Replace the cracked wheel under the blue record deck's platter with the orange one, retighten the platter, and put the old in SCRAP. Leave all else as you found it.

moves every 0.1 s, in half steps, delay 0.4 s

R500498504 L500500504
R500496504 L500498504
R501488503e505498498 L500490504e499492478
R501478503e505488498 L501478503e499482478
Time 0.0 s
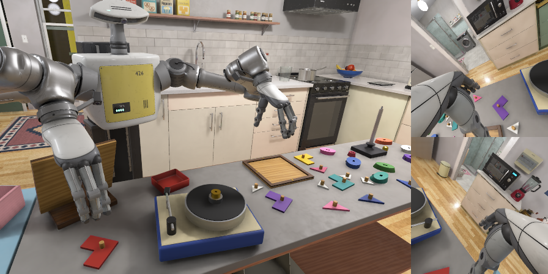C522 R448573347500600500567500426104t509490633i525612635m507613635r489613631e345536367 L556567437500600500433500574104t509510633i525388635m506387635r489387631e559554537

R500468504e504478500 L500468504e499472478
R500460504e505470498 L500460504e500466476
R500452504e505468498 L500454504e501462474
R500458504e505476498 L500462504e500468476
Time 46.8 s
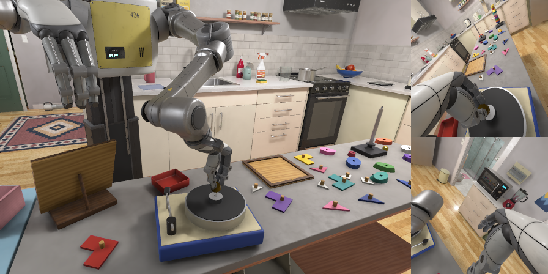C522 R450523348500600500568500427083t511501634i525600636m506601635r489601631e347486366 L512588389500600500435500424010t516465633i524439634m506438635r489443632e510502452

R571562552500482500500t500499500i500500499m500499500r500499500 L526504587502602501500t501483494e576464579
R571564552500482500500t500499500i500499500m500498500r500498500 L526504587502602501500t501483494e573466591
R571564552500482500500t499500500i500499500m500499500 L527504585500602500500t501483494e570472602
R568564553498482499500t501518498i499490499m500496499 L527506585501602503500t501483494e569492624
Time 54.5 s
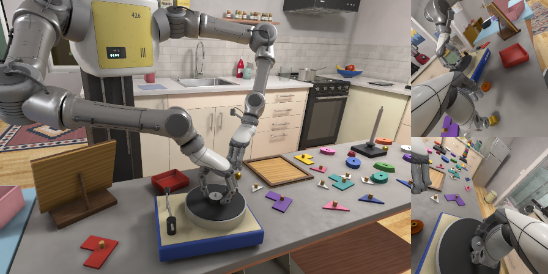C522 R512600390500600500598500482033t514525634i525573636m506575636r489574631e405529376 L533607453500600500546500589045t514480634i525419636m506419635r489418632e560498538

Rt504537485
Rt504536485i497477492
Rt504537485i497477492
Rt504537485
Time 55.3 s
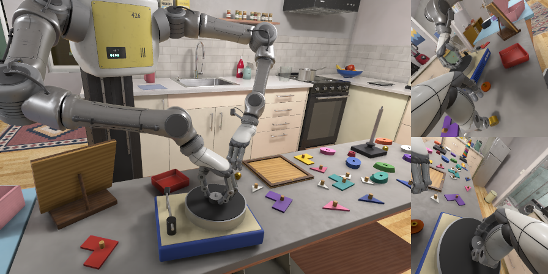C522 R512600390500600500598500482029t515529634i526573636m506575635r489569631e404529376 L533607452500600500546500589045t514480634i525419636m506419635r489418632e560498538

Rt504537485 Lt497523498i494479497m501523455r501532451
Rt503537485 Li495488497m501508472r501516460
Rt503537485 Lm501502490r501503480
Rt503537485 Lm500500494r501501492
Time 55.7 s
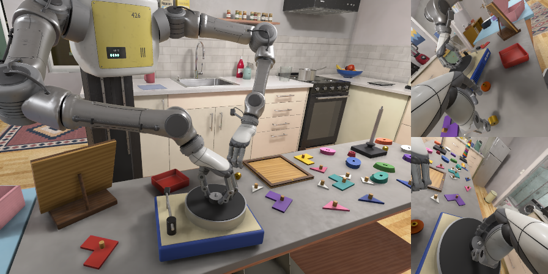C522 R512600390500600500598500482029t515529634i525573636m506575635r489569631e404529376 L533607453500600500546500589054t512491636i522404637m505438622r488434624e560498538

Rt503537485 Lt500501500r500499495
Rt503537485 Lr500498496
Rt503537485
R500498504t503537485 Lt500499500i500507501
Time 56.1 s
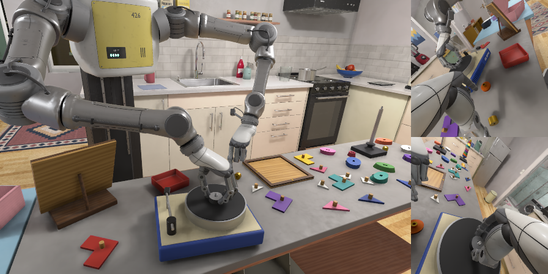C522 R512600390500600500598500482029t515529634i525573636m506575635r489569631e404529376 L533607453500600500546500589072t509509633i517388634m507454585r489458576e560498538

R500490504t503537485 Lt501496501i500510502
R500478504t503537485 Lt501492501i500512501
R500464504t503536485 Lt502490500i500511500
R500456504t503536485 Lt502489500i500511500
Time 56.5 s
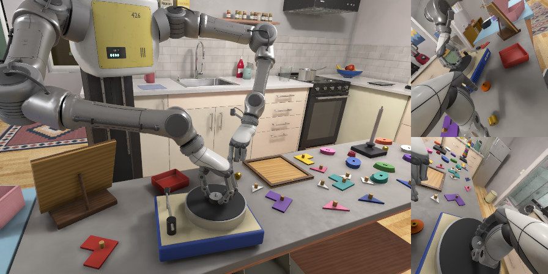C522 R512600390500600500598500482029t515529634i525573636m506575635r489569631e404529376 L533607453500600500546500589073t509510633i516388634m506453581r489457572e560498538

R500454504t503536485 Lt502490500i500510500
R500454504t503536485 Lt502490500i500511500
R500450504500502500500t503536485m500487495 Lt502490500i500511500
R497448505500504500500t502536485 Lt502489500i500511500
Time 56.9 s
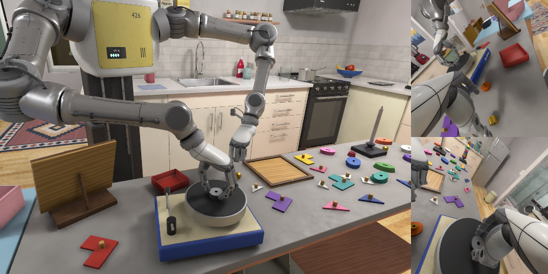C522 R512595390500600500598500482029t515529634i525573636m506575635r489569631e404527375 L533607453500600500546500589056t510500634i516403635m506453580r489456572e560498538

R487456500500506500500t502536485 Lt502490500i500511500
R470466493500508500500t502536485 Lt502491500i500511500
R448480483500508500500t502536485e451500486 Lt501492500i499505500
R430494475499508502500t502536486 Lt501492500i499505500
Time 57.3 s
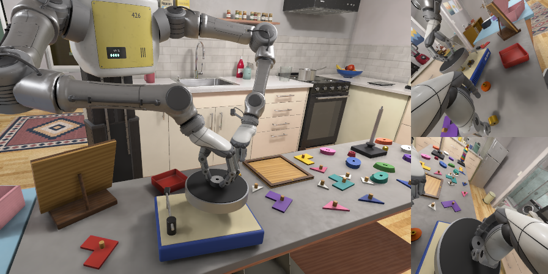C522 R512585390500600500598500481029t515529634i525573636m506575635r489569631e404522373 L533607453500600500546500589037t512488634i516417635m506453580r489456572e560498538

R416502468499510502500t502536486 Lt502491500i500504500
R408504465500512500500t502536485 Lt500501500i501503500
R407504464502512501500t502536485 Lt500495499i501510498m500500498r500500498
R407504464501512503500t502536485 Lt500499500i500501500m500499500r500500499
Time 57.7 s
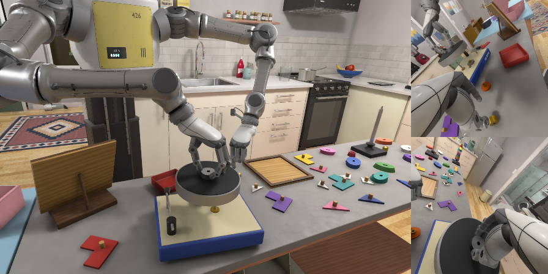C522 R506579388501600500597499476029t515529634i525573636m506575635r489569631e398519370 L533607453500600500546500589022t514478634i517427636m506453580r489456572e560498538

R407504464499512502500t502536486 Lt500496500r500501500
R407506464499512502500t502536486 Lt500497501m500500501r500500501
R410504465500510500500t502536485 Lt500498500i500502499
R416502468500510500500t502536485 Lt500491498i501510497m500500498r500499498
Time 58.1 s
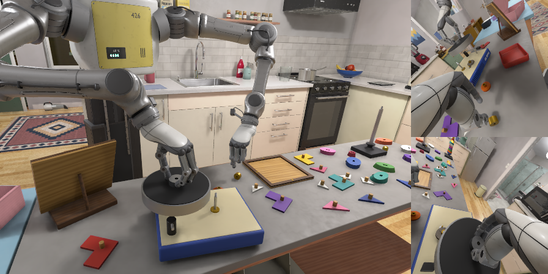C522 R483580378501600500594499466029t515529634i525573636m506575635r489569631e378517367 L533607453500600500546500589013t515472634i517434635m507453579r489456571e560498538

R427502473501510503500t502536485 Lt500499500i499499500m500500501r500500501
R442502478501508503500t502536486 Li499496501m500500501r500500501
R460502486t501536486 Lm500500501
R475500493500502500500t501536486
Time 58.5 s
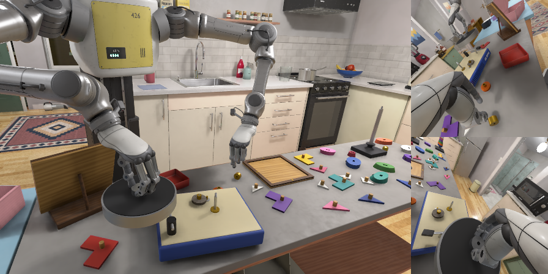C522 R466582370501600500591499459029t515529634i525573636m506575635r489569631e358511367 L533607453500600500546500589011t515469634i517432635m507453580r489457571e560498538

R487500500500502500500t501536486
R495498502t501536486
Rt501536486
Rt501536486
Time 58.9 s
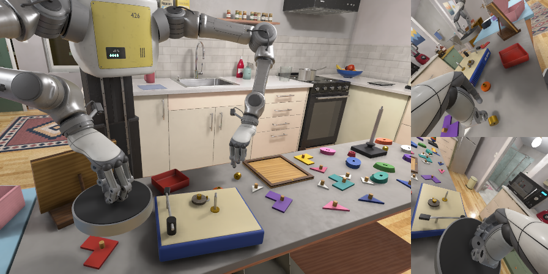C522 R452582364500600500589500454029t515529634i525573636m506575635r489569631e346506369 L533607453500600500546500589009t516468634i516432635m507453581r489456572e560498538

Rt501536486
Rt501536486
R501498507t501536486
Rt501536486
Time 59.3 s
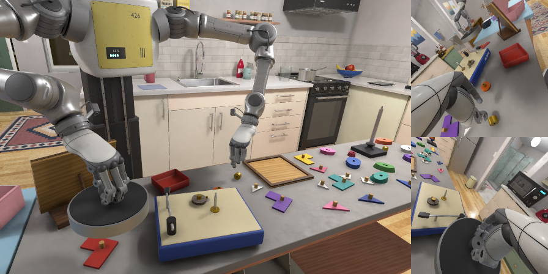C522 R450583363500600500589500454029t515529634i525573636m506575635r489569631e344506369 L533607453500600500546500589010t516468634i516431635m507453580r489456572e560498538

R502498505t501536486
Rt501536486
Rt501536486
Rt501536486
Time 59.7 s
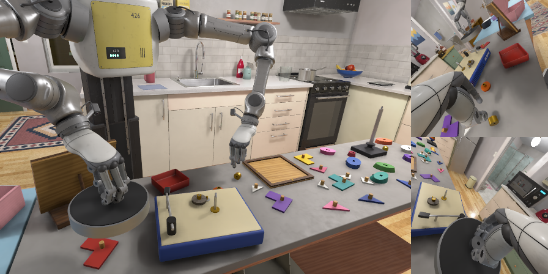C522 R450583364500600500589500454029t515529634i525573636m506575635r489569631e344506369 L533607453500600500546500589010t515468634i516431635m507453580r489456572e560498538

Rt501536486 L502506505t500503500i500497500
Rt501536486 L506518505500504500500t499506500i500493500
Rt500535486 L508530506500506500500t499509500i500490500
Rt500535486 L505538509t499508500
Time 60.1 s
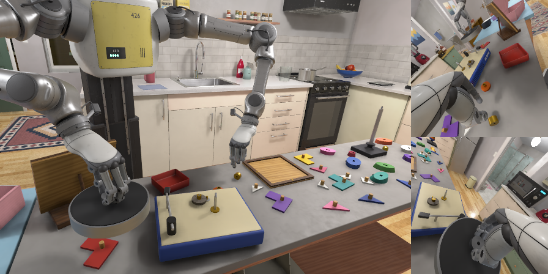C522 R451583363500600500589500454029t515529634i525573636m506575635r489569631e345506369 L533607453500600500546500589010t515468634i516431635m507453580r489456572e560498538

Rt500535486 L503540508499502502500
Rt500536486 L501538507i500498500
Rt500535486 L500534504
Rt500535486 L497528501
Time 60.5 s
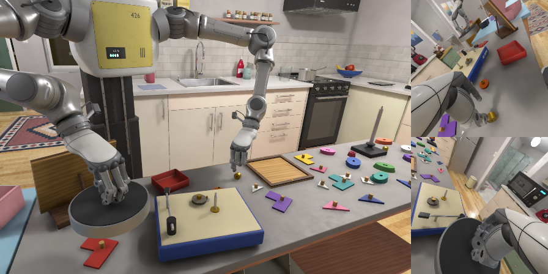C522 R451583363500600500589500454029t515529634i525573636m506575635r489569631e345506369 L534612453500600500548500587020t514475634i517424635m507453580r489456572e560501538

Rt500535486 L496518498
Rt500535486 L495506496
Rt500535486 L494498495
Rt500535486 L494494493
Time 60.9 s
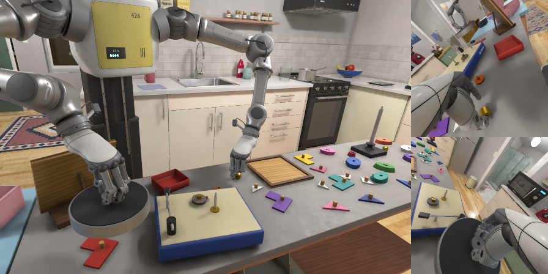C522 R451583364500600500589500454029t515529634i525573636m506575635r489569631e345506369 L534620454499600500549500587025t514478634i517421635m507453580r489456572e558509538

Rt500535486 L494492493
Rt500535486 L493490492
Rt500535486 L493492492
Rt500535486 L493494492
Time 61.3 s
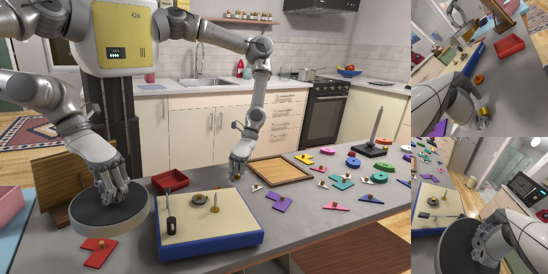C522 R451583363500600500589500454029t515529634i525573636m506575635r489569631e345506369 L533621452500600500549500587025t514478634i517420635m507453580r489456572e558511537

Rt500535486 L493490492
Rt499535486 L494484493
Rt499535486 L495480496
Rt499535486 L496476498
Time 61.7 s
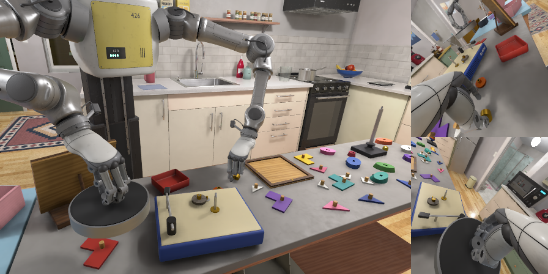C522 R451583363500600500589500454029t515529634i525573636m506575635r489569631e345506369 L532619450500600500549500587025t514478634i517420635m507453580r489456572e558509534

Rt499535486 L497480501
Rt499535486 L499488502
Rt499535486
Rt499535486
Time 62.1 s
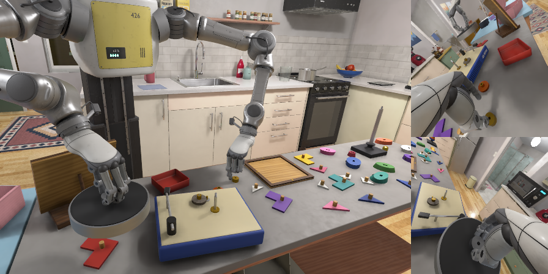C522 R451583363500600500589500454029t515529634i525573636m506575635r489569631e345506369 L531615447500600500549500587025t514478634i517420635m507453580r489456572e559506532

Rt499535486
Rt499535486 L498496504t501496500i500503500
Rt499535486 L498484504500498500500t501494500i500506500
Rt499535486 L500464504500492500500i500509500
Rt499535486 L500444504500488500500t501495500i500505500
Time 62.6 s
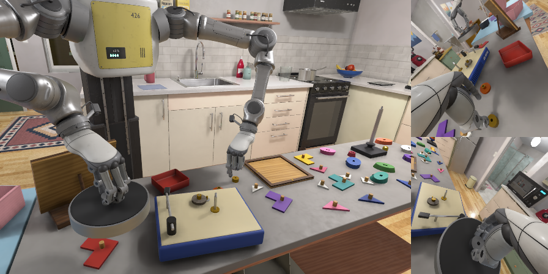C522 R451583363500600500589500454029t515529634i525573636m506575635r489569631e345506369 L531613447500600500549500587025t514478634i517420635m507453580r489456572e559503532

R499496506t499535486 L498428499500484500500t501496500i500505500
Rt499535486 L493420492500480500500t501496500
Rt499535486 L484428477500478500500t500498499i500503499r500500499
Rt498535486 L470450455500476500500t501492498i501509498m500500498r500500498
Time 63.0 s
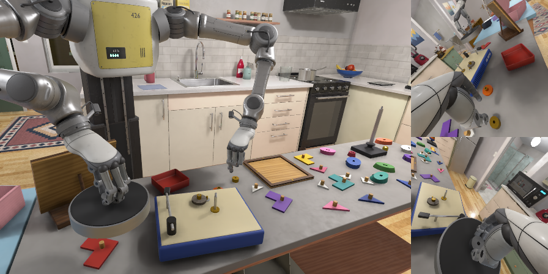C522 R451583363500600500589500454029t515529634i525573636m506575635r489569631e345506369 L530607447500600500546500589017t515473634i517427636m507453580r489456572e560499532

Rt498535486 L459472437500478500500t500499500i499501500m500500501r500500499
Rt498535486 L451490425500480500500t500495499i500504499m500500499e482486382
Rt498535486 L446498420500478500500t500490497i501509497m500500497r500500497e473498373
Rt498535486 L445500420500478500500t500502501i500497501m500500501r500500501
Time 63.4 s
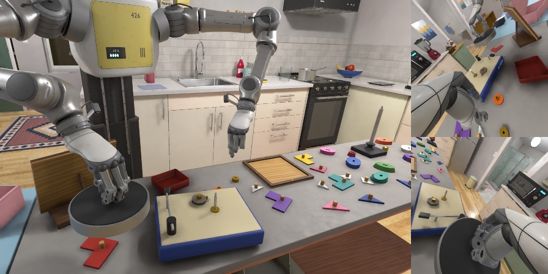C522 R450582364500600500589500454029t515529634i525573636m506575635r489569631e345506369 L528591443500600500531500595011t515469634i517431635m507453580r489456571e561484531

Rt498535486 L445500420498480499500m500500502
Rt498535486 L446500420498480499500
Rt498535486 L447500423498480499500e445504385
Rt498535486 L448502426498480499500e444506393
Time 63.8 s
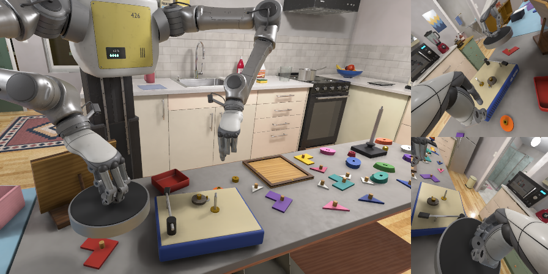C522 R451583363500600500589500454029t515529634i525573636m506575635r489569631e345506369 L517588425499600500515500599000t517461632i518439633m507453578r489456569e558480512

Rt498535486i498477492m500486495 L456510438499484497500
Rt498535486 L472526461498490499500
Rt498535486 L487536481498494499500
Rt498535486i496478492 L496536498
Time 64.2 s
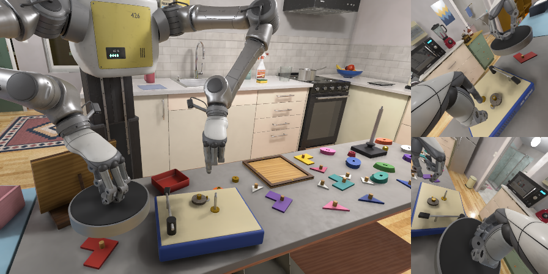C522 R451582364500600500589500454029t515529634i525573636m506575635r489569631e345506369 L505588407500600500499500600009t516468634i517431636m507453581r489456571e550481491

Rt498535486 L498524504
Rt498535486 L500512504
Rt498535486
Rt498535486
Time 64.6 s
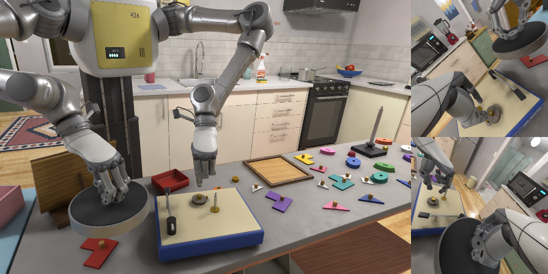C522 R451583363500600500589500454029t515529634i527573636m507575635r489569631e345506369 L500594399500600500492500600010t516468634i517431636m507453581r489456571e543486480

Rt498535486
Rt498535486
Rt498535486
Rt498535486
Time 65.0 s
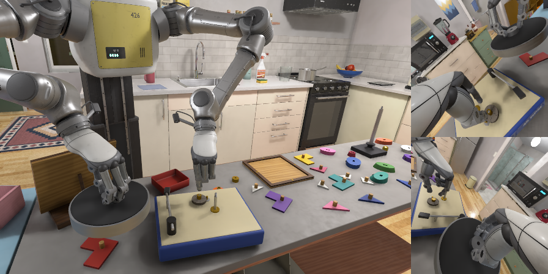C522 R451582364500600500589500454029t515529634i526573636m507575635r489569631e345506369 L500596399500600500492500600010t516468634i517431636m507453581r489456571e543490480

Rt498535486
Rt498535486
Rt498535486
Rt498535486
Rt498535486
Rt498535486m500486494
Rt498535486
Rt498535486
Rt498535486
Rt498535486
Rt498535486
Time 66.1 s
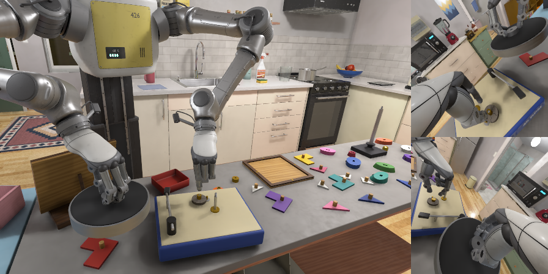C522 R451582364500600500589500454029t515529634i526573636m507575635r489569631e345506369 L500596399500600500492500600010t516468634i517431636m507453581r489456571e543490480

Rt498535486 L500510504
Rt498535486 L500520504
Rt498535486 L500530504
Rt498535486 L501534503e481534480
Rt498535486 L500530504e481530480
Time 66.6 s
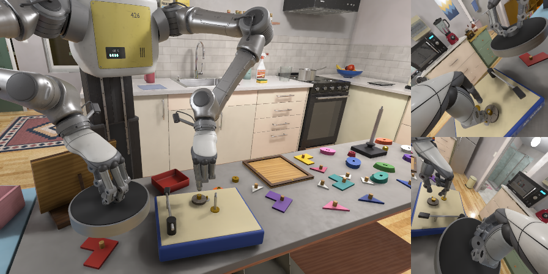C522 R451582364500600500589500454029t515529634i526573636m507575635r489569631e345506369 L500596399500600500492500600010t516468634i517431636m507453581r489456571e543490480

Rt498535486e504512502 L500522504e482522481
Rt498535486 L500516504
Rt498535486 L500510504
Rt498535486 L500506504
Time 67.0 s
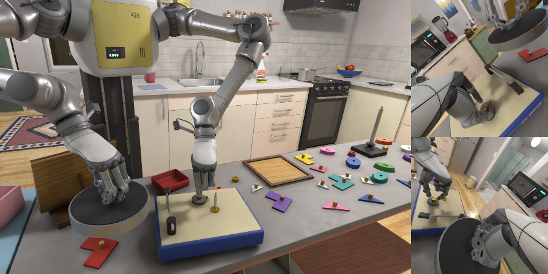C522 R451582363500600500589500454029t515529634i526573636m507575635r489569631e345506369 L500603398500600500492500600010t515468634i517431636m507453581r489456571e542495480

Rt498535486
Rt498535486
Rt498535487 Li499500500
Rt498535487 Lt501498500i500502500
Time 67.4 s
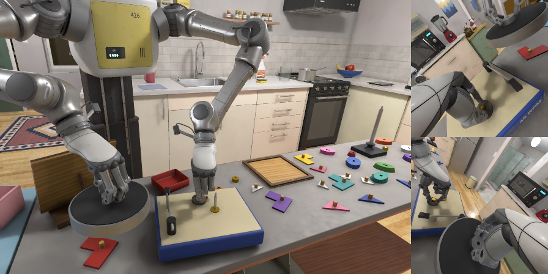C522 R451582363500600500589500454029t515529634i526573636m507575635r489569631e344507370 L500606399500600500492500600010t516468634i517431636m507453581r489456571e542499480

Rt498535486 Lt501494500i500506500
Rt498535486 L501500503
Rt498535486m499487495 Lt500499500i500507500
Rt498535486 Li501507500
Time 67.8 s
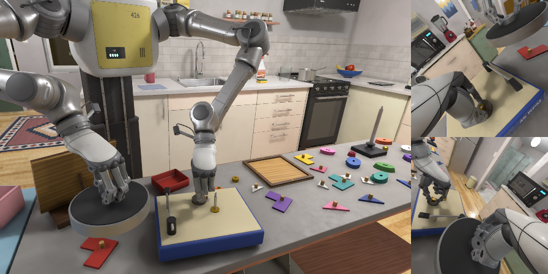C522 R451582364500600500589500454029t515529634i526573635m507575635r489569631e344507370 L500606399500600500492500600010t515468634i517431636m507453581r489456571e542499480

Rt498535486 Lt500497499i500503499
Rt498535486 Lt501490498i501507497m500500498r500500498
Rt498535486 Lt501485496i502511495m500500496r500500497
Rt498535486 Lt501486496i502513495r500500497
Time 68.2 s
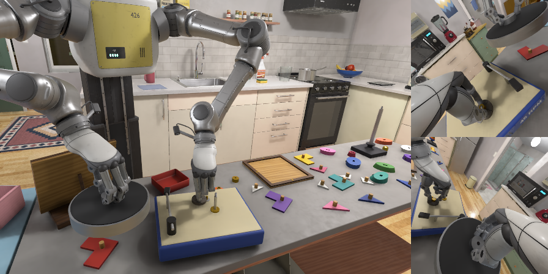C522 R451582364500600500589500454029t515529634i526573635m507575635r489569631e344507370 L500606398500600500492500600004t516465635i517437636m507453581r489456571e541499480

Rt498535486 Lt501486496i502514495m500500497r500500497
Rt498535486 Lt501487496m500500497r500500497
Rt498535486 Lt501487496m500500497r500500497
Rt498535486 Lt501487496m500500497r500500497
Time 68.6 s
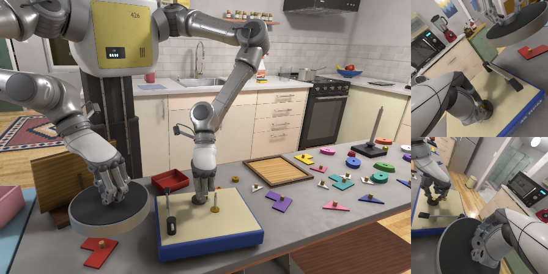C522 R451582364500600500589500454029t515529634i526573635m506575635r489569631e344507370 L500606398500600500492500600001t516463634i517438635m507453578r489456569e541499480

Rt498535486 Lt501486496i502513496m500500497r500499497
Rt498535486 L500492504t501486496m500500497r500499497
Rt498535486 L500482504t501486496i502513495m500500497r500499497
Rt498535486 L500476504t501487496m500500497
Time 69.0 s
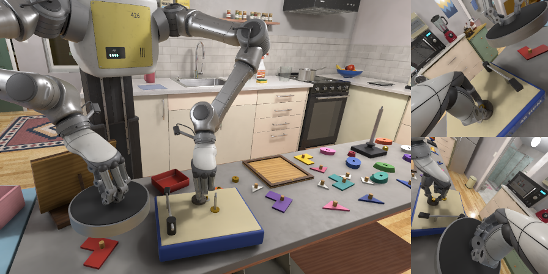C522 R451582363500600500589500454029t515529634i526573635m506575635r489569631e344507370 L500606398500600500492500600001t516463634i517439635m507453574r489456566e541499480

Rt498535486 L500474504t501487496m500500497r500499498
Rt498535486 L499464506502502501500t501487496m500499497
Rt498535486 L500452504502504501500t501487496i502512496r500498499
Rt498535486 L498436510500508500500t501486496e492438483
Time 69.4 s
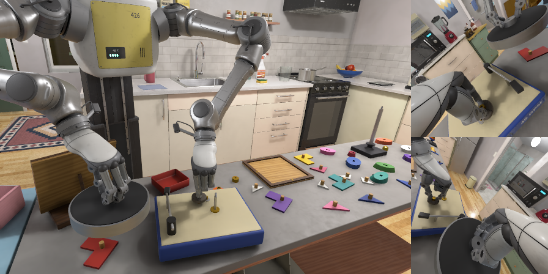C522 R451582363500600500589500454029t515529634i526573635m506575635r489569631e344507370 L500604398500600500492500600001t516463635i517439636m507452571r489455562e542497480

Rt498535486e504506500 L492426516500510500500t501486496e492428488
Rt498535486i497477492 L479444537500510500500t501487496i503513495e497448497
Rt498535486 L463470562500510500500t500487496i502514495e499480502
Rt498535486 L450492580502512501500t500487496e506498507
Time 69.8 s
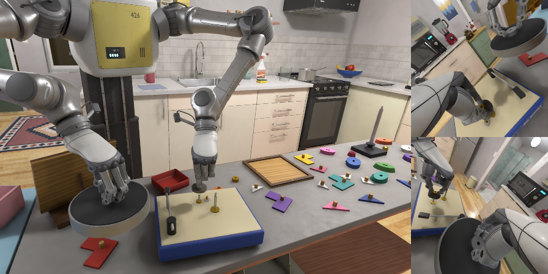C522 R451583363500600500589500454029t515529634i526573635m506575635r489569631e344507370 L500594399500600500494500600002t516463635i517438636m507451568r489454560e543490480

Rt498535486 L442504592502512501500t500487496i501513496e503512503
Rt498535486i495478492 L441508596500512500500t500487496e503520503
Rt498535486 L439510595500512500500t500487496i502514495e504528502
Rt498535486 L439514595502512501500t500487496e498530495
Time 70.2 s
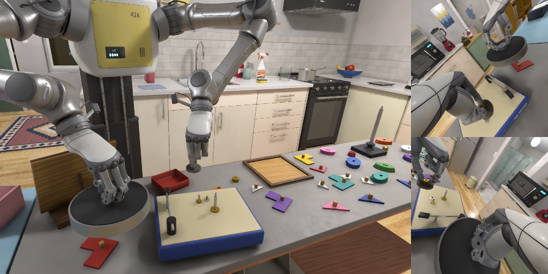C522 R450582364500600500589500454029t515529634i527572635m506575635r489569631e344507370 L494584408500600499502501600002t516463635i517438636m507451568r489453560e545478483

Rt498535486 L443518590502512501500t500487496e493534490
Rt498535486 L454540571502514501500t500487495i502513495
Rt498535487 L469566548502514501500t500487496
Rt498535487 L486582526502512501500t500487496e486570492
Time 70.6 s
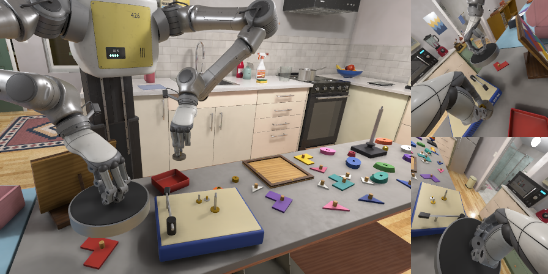C522 R451582364500600500589500454029t515529634i525573635m506575635r489569631e344507370 L481585428500600499511501599002t516462635i517438636m507451568r489453560e548483488

Rt498535486 L497584512500510500500t500487496e484562491
Rt498535486 L500566504500508500500t500486496e487548494
Rt498535486 L501544503t500486496e488532492
Rt498535486 L500522504t500486496e490514489
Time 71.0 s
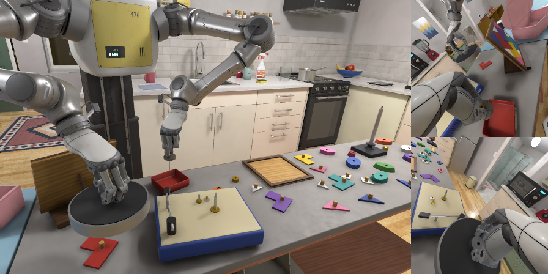C522 R450582364500600500589500453029t515529634i525573635m506575635r489569631e344507370 L472596441500600500521500598002t516463634i517438636m507451568r489453560e548495490

Rt498535486 Lt500486496e492502488
Rt498535486 Lt500486496
Rt498535486 Lt500486496
Rt498535487 Lt500486496
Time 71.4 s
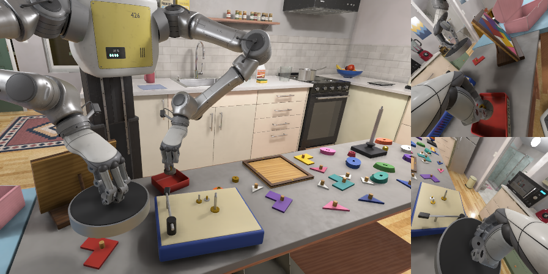C522 R451583364500600500589500454029t515529634i525573635m506575635r489569631e344507370 L472608441500600501525499597002t516463634i517438636m507451568r489453560e547506491

Rt498535487 Lt500486496i502512496
Rt498535486 Lt500486496
Rt498535486 Lt500486496
Rt498535486 L501502503t500487495i502513495
Rt497535487 L499512502t500487495
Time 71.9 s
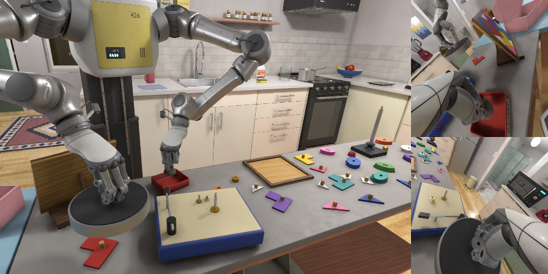C522 R451583364500600500589500454029t515529634i525573635m506575635r489569631e344507370 L472608441500600500525500597002t516463635i517438636m507451568r489453560e547507491

Rt497535487 L498522504t500487495
Rt497535486 L498532504t500487496i502512496e487524490
Rt497535486 L501540503t500486496e486528492
Rt497535486 L500536504t500486496e486526492
